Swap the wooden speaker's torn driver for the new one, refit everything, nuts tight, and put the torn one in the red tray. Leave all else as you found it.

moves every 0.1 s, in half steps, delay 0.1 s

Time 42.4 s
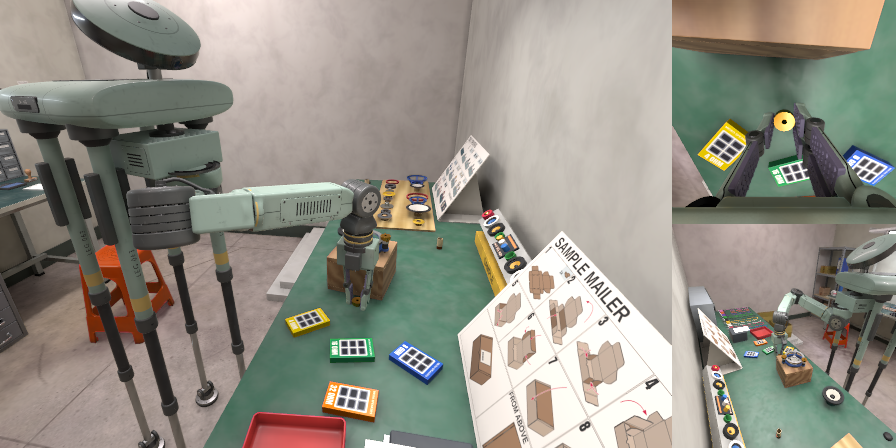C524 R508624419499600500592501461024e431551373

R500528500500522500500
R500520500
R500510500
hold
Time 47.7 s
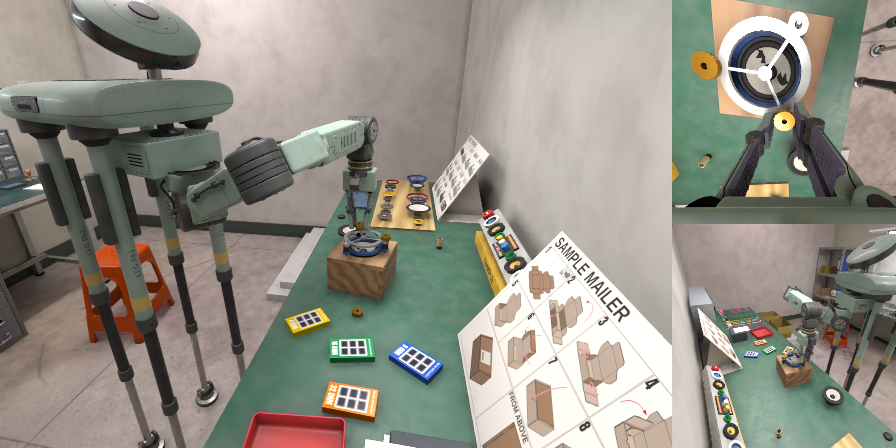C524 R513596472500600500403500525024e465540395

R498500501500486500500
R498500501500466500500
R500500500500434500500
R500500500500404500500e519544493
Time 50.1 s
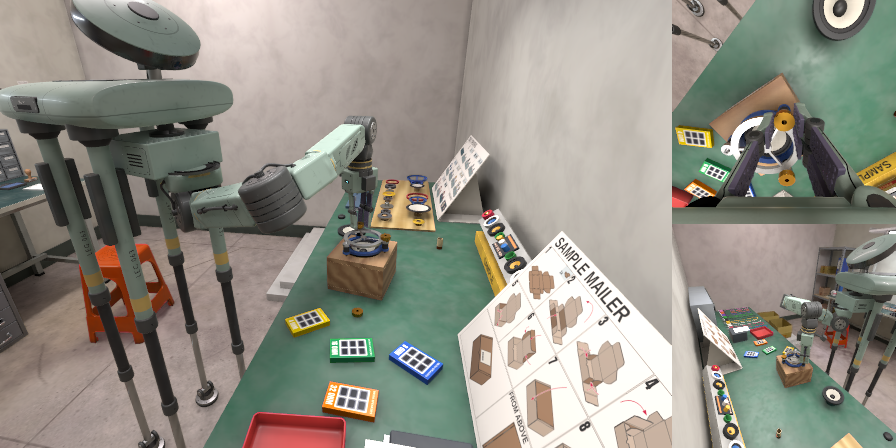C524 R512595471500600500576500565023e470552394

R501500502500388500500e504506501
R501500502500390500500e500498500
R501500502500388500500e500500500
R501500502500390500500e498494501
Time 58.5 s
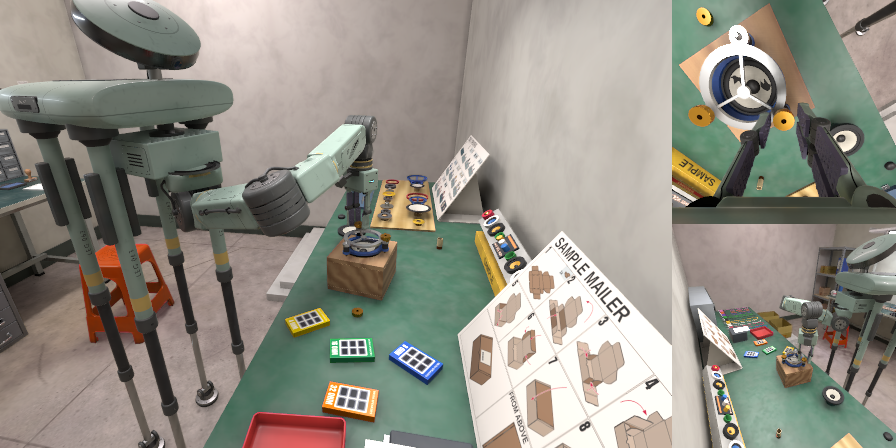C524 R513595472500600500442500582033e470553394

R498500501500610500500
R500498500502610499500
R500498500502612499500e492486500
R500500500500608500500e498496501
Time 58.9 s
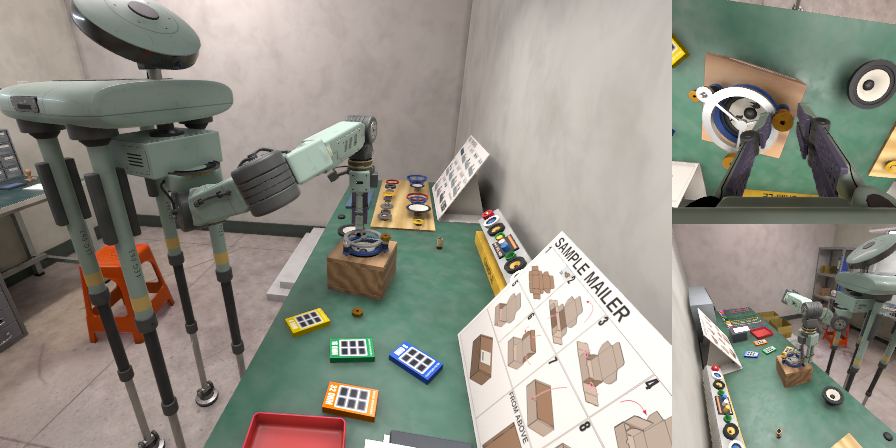C524 R513595472500600500519500598033e466544395

R500502500500608500500e500502500
R500500500500608500500e498496501
R500500500500610500500e502502501
R500500500500610500500e504508499
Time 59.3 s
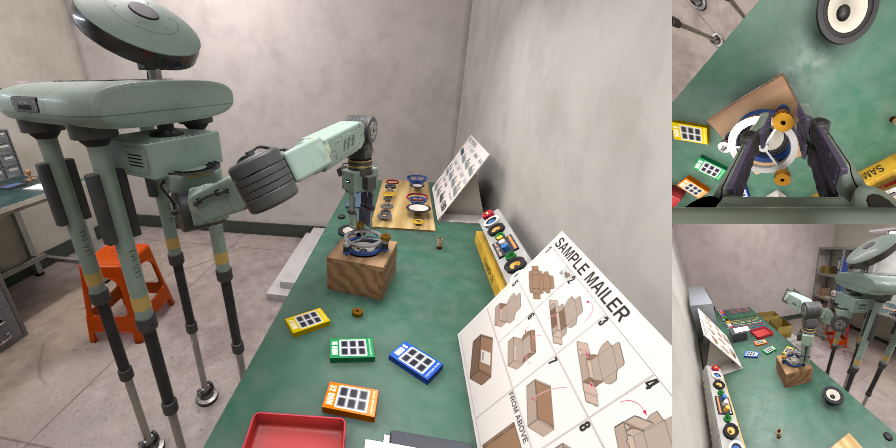C524 R513595472500600500584500554033e466543395

R500500500500612500500e502504499
R500500500500608500500e500500500
R500500500500612500500e498496501
R500500500500610500500e500502500
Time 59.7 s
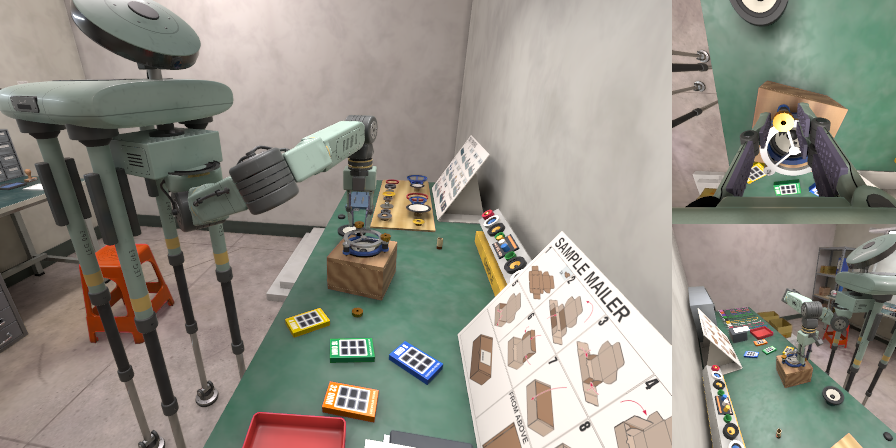C524 R513595472500600500597500475033e466544395

R500500500500610500500e500498500
R500500500500610500500e502502501
R500500500500610500500e498496501
R500500500500610500500e500500500
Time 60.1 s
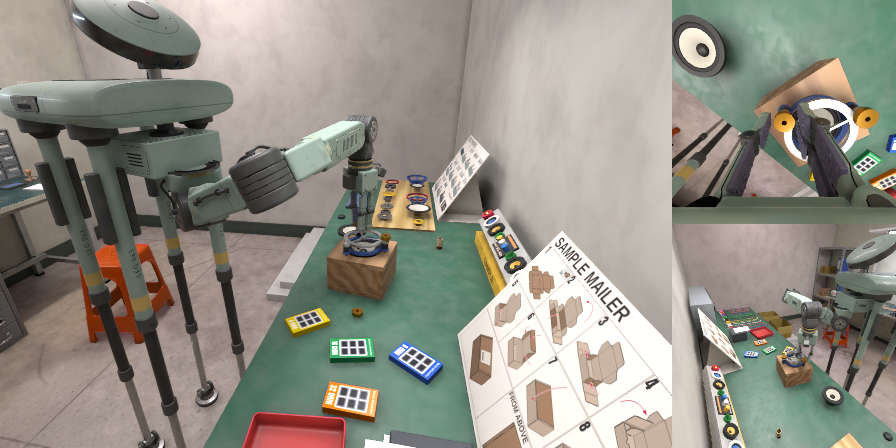C524 R513595472500600500549500413033e466544395

R500500500500610500500e500498500
R500500500500610500500e504510499
R500500500500608500500e500502500
R500500500500612500500e502504499
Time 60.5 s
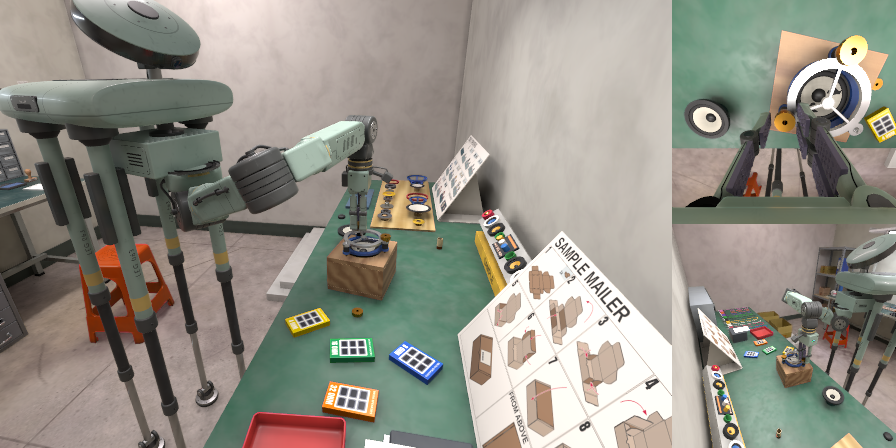C524 R513595472500600500470500404033e466544395

R500500500500610500500e499494502
R500500500500608500500e502502501
R500500500500610500500e497492503
R500500500500608500500
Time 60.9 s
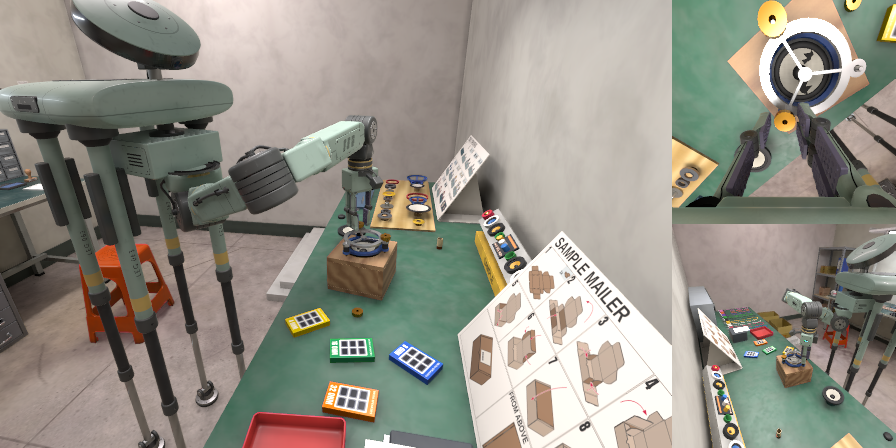C524 R513595472500600500410500457033e466544395

R500500500500602500500e481460507
R500498500500564500500
R500500500500524500500
hold
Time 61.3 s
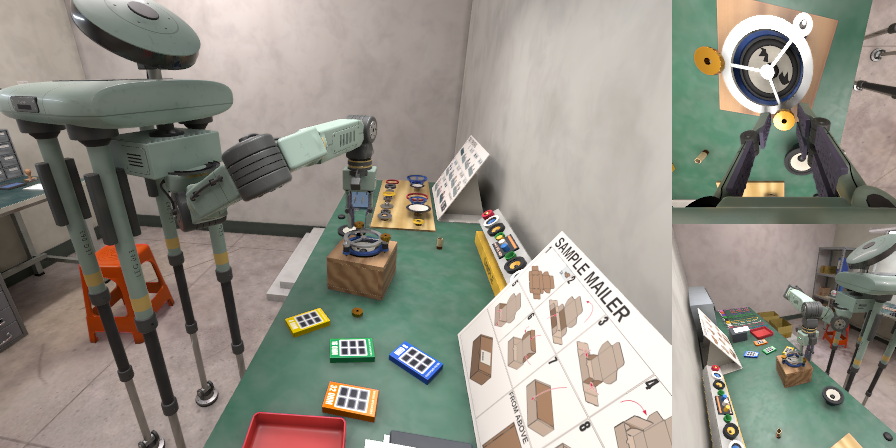C524 R513595472500600500403500523033e464538396

R499500498500500500500
R500500500500498500487
R500500500500486500500
R500500500500468500500
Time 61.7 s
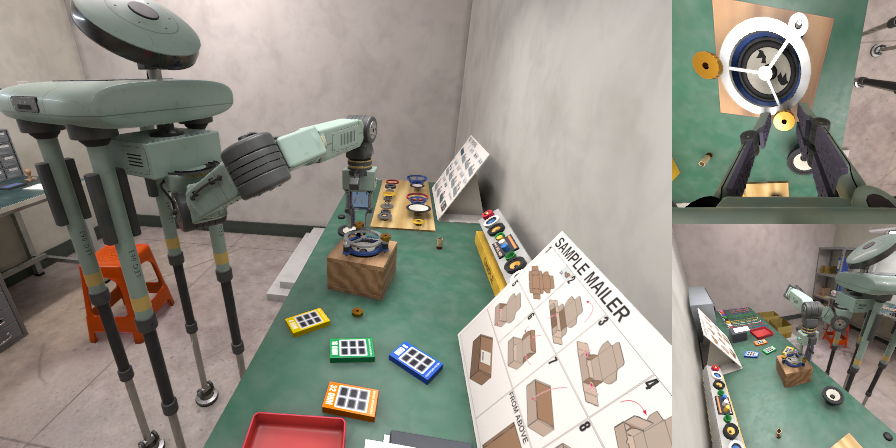C524 R513595472500600500403500524032e463538396

R500500500500436500500
R500500500500406500500e521544494
R500500500500394500494
R500500500500392500500
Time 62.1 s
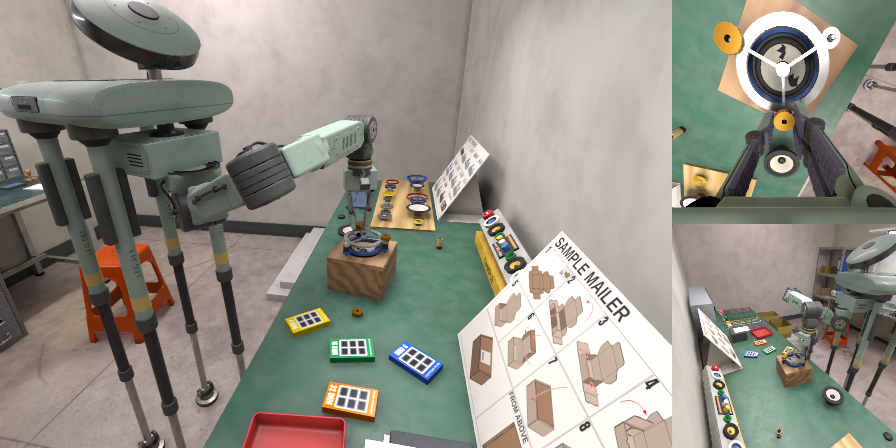C524 R513595472500600500402500480024e466543395

R500500500500392500500
R500500500500392500500
R502500499500388500500e506514500
R502500499500388500500
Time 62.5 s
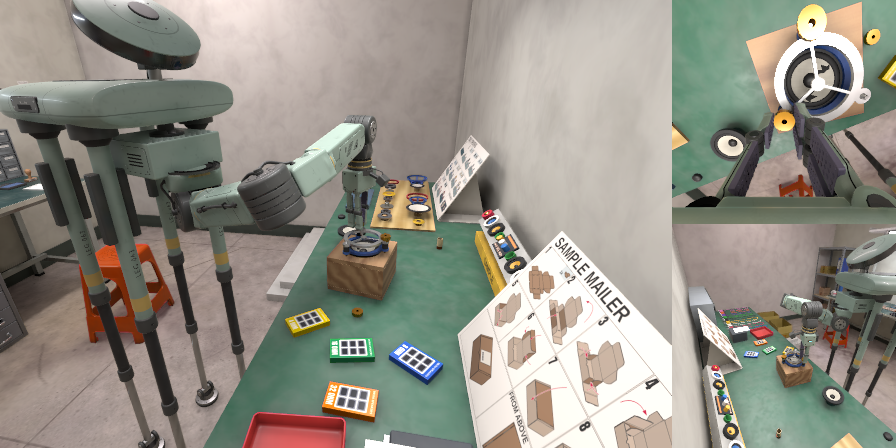C524 R512595472500600500446500416024e470552394

R502500501500390500500e501496502
R502500501500390500500
R502500501500392500500e496490499
R502500501500392500500
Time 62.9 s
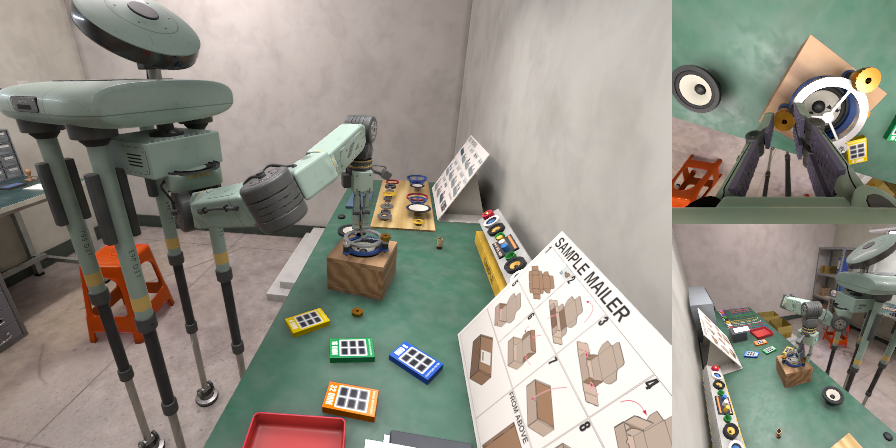C524 R512595472499600500526500403024e470553394

R502500501501390498500e498498499
R502500501502390499500e498498499
R502500501502390499500e496492499
R502500501500388500500e500498500
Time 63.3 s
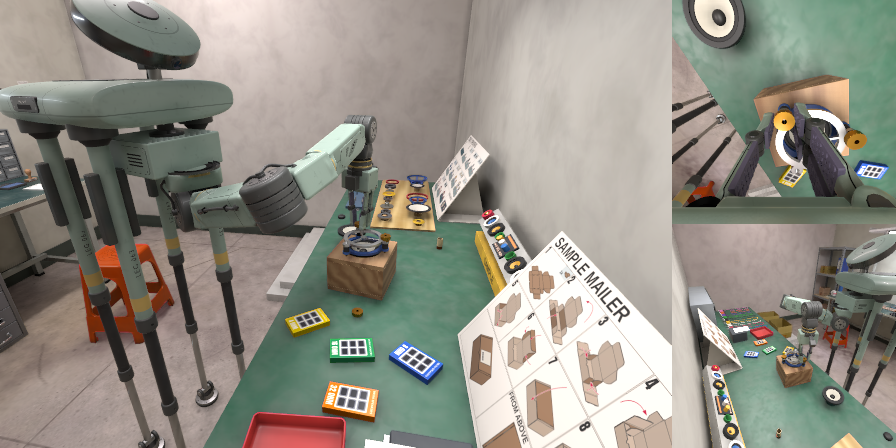C524 R512595471500600500588500452024e470552394

R502500501502390499500e505506503
R501500504502390499500e500500500
R501500504502392499500e501498502
R501500504500390500500e498494501
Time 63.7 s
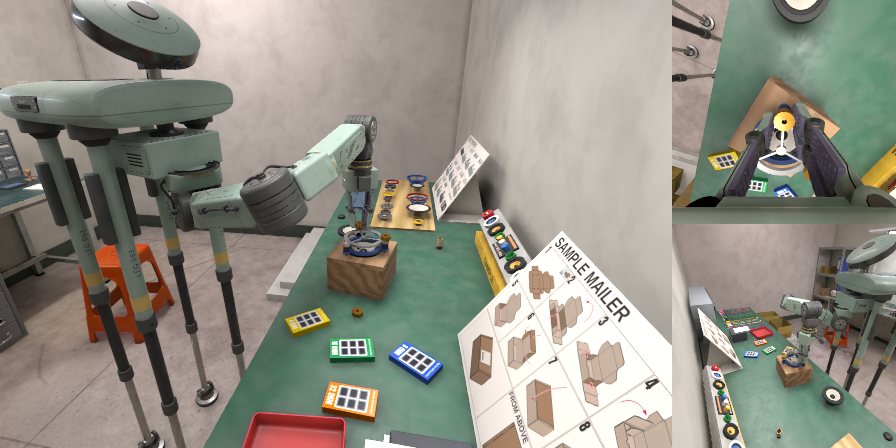C524 R512595471500600500595500531024e470552394

R501500502500392500500
R501500502502390499500e498496501
R501500502500390500500
R501500502500388500500e498492501
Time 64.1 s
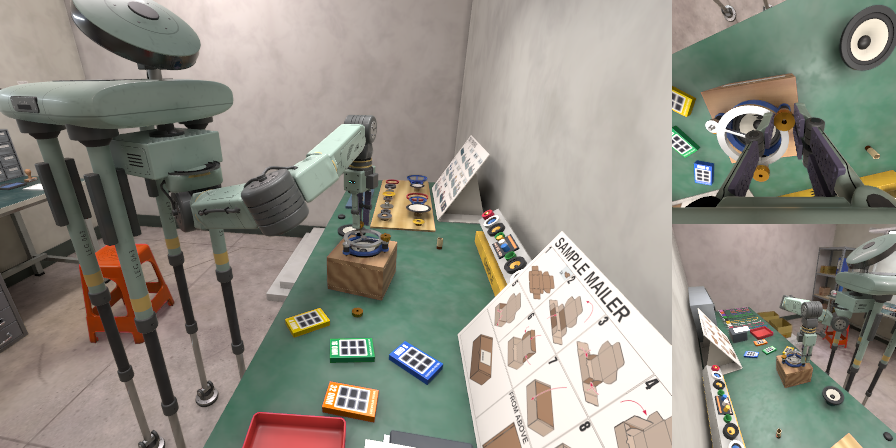C524 R513595471500600500543500590024e470552394

R501500502501390502500e500498500
R501500502500390500500
R501500502500392500500e502506501
R501500502500396500500e500500500
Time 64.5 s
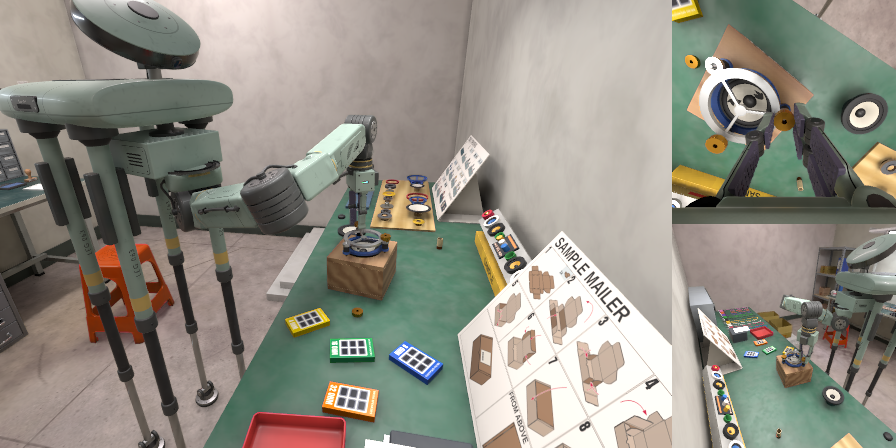C524 R513595471500600500464500593024e471554394

R501500502500436500500
hold
hold
R501500502500500500500
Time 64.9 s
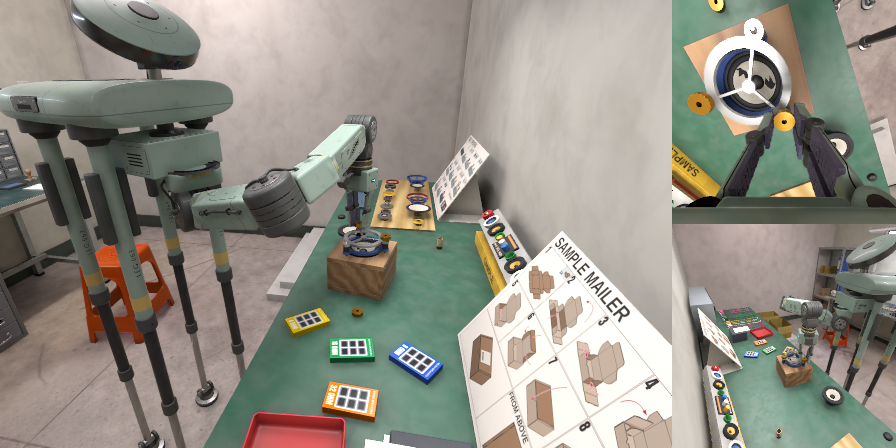C524 R513595472500600500424500565024e471554394

hold
R501500502502504499510
R501500502502514499509
R500500500500532500500
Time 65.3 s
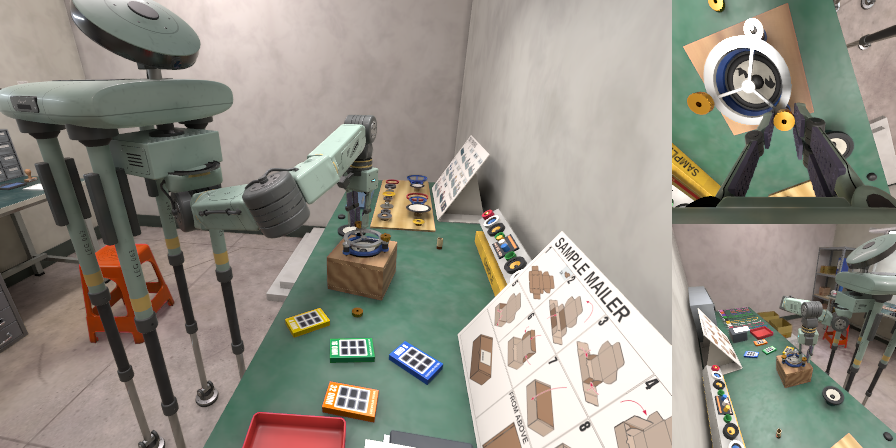C524 R513595472500600500425500566027e471554394

R499500498500564500500
R500500500500594500500
R498500501500608500500
R498500501500610500500e478452504
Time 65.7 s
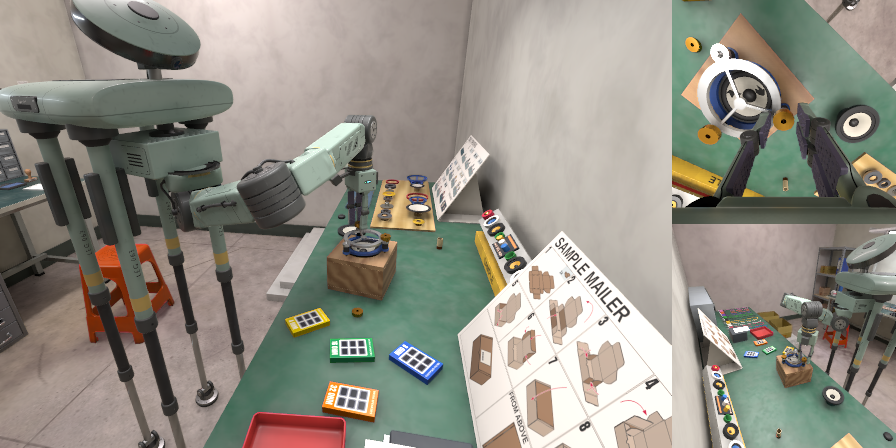C524 R513595472500600500469500595033e469550394

R500498500500608500500e486470502
R500498500500608500500e494488502
R500500500502612499500e497500497
R500500500500612500500e498498499
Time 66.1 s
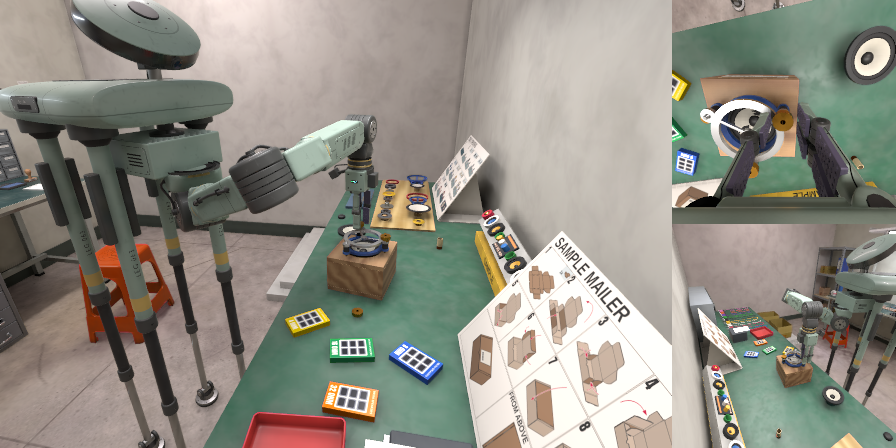C524 R513595472500600500547500588033e466543395

R500500500500610500500e502502499
R500500500500610500500e500500500
R500500500502610499500e504510499
R500500500500610500500e500500500
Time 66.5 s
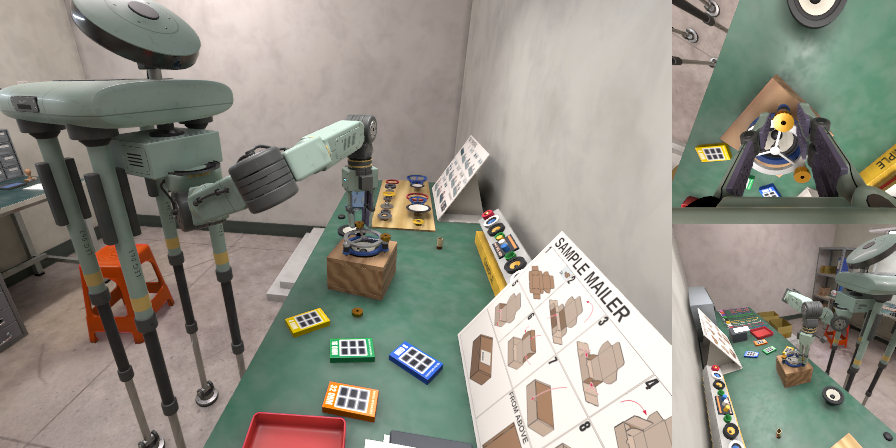C524 R513595472500600500597500526033e466543395

R500500500500610500500e502502499
R500500500500610500500e496492501
R500500500500610500500e500502500
R500500500500612500500e498496501
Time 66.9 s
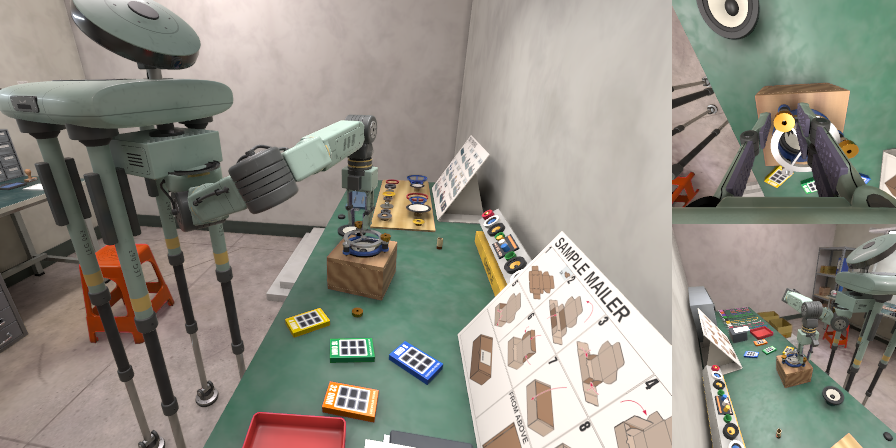C524 R513595472500600500585500447033e466543395

R501500502500608500500e502504499
R500500500500608500500e498494501
R500502500500608500500e499502498
R500500500500612500500e499502498
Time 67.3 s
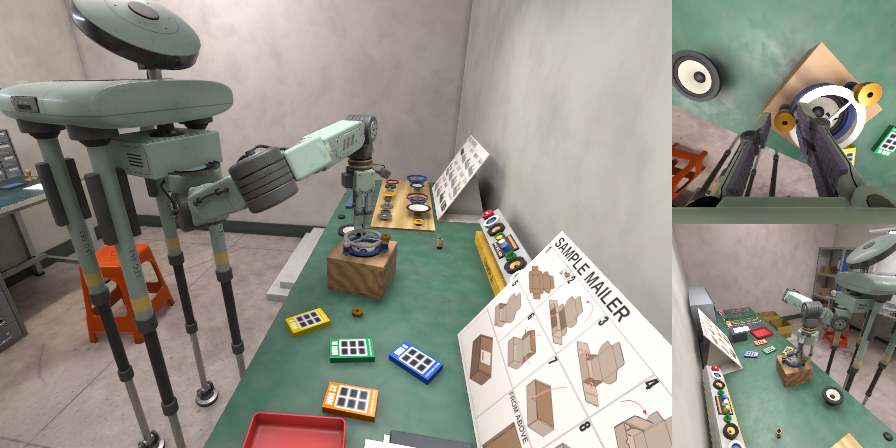C524 R513595472500600500521500402033e466543395

R500500500500610500500e504508499
R500498500500610500500e500498500
R500500500500610500500e500502500
R500500500500608500500e498496501
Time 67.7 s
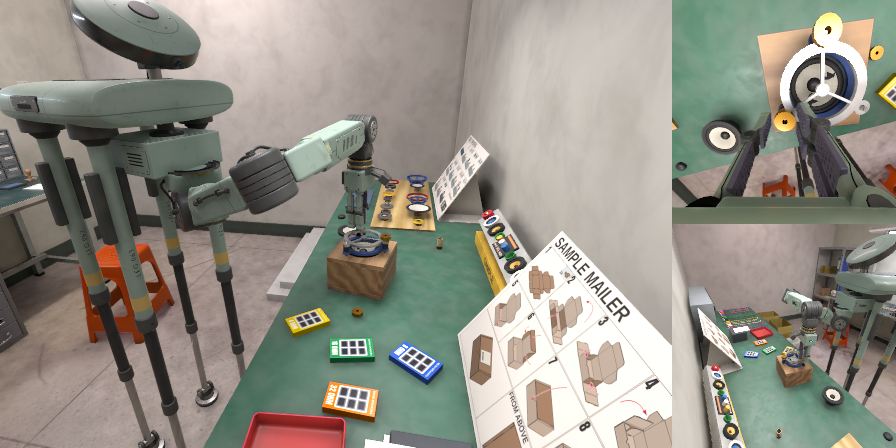C524 R513595472500600500443500418033e466544395

R500500500500610500500e500500500
R500500500500610500500e494486502
R500502500500612500500
R500500500500604500500e495486504
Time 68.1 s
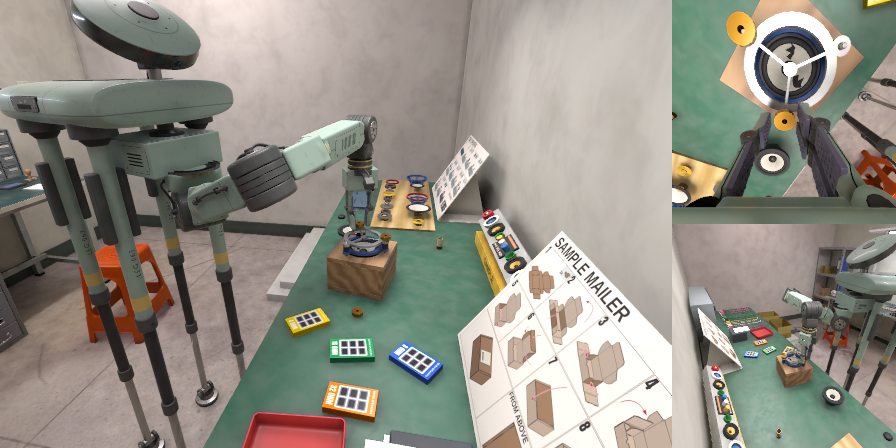C524 R513595472500600500401500486033e466543395

R500498500500564500500e506512498
hold
R500500500500504500500
hold
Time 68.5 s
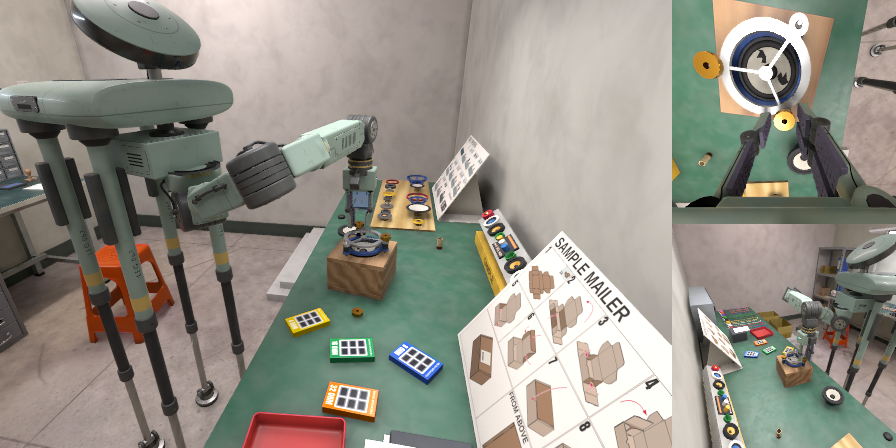C524 R513595472500600500403500525033e465541395

hold
R502500499500486500487
R500500500500466500500
R500500500500434500500
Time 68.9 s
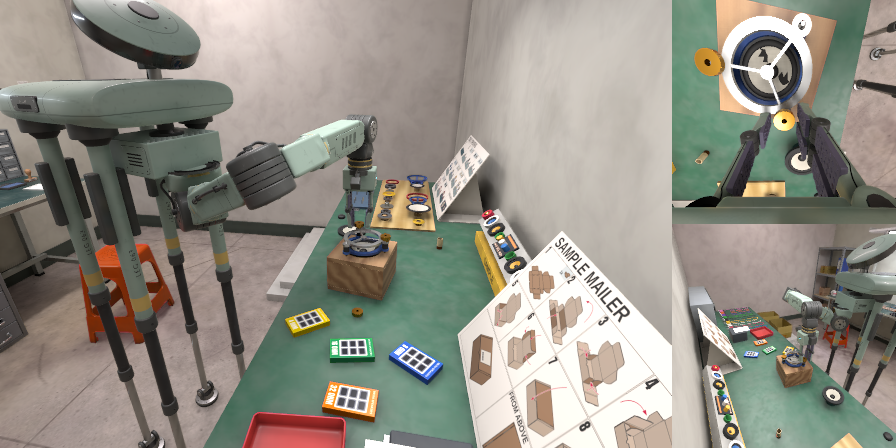C524 R513595472500600500402500518031e465542395

R500502500500406500500e517540495
R500500500500394500500
R500500500500392500500
R500500500500390500495e510524499
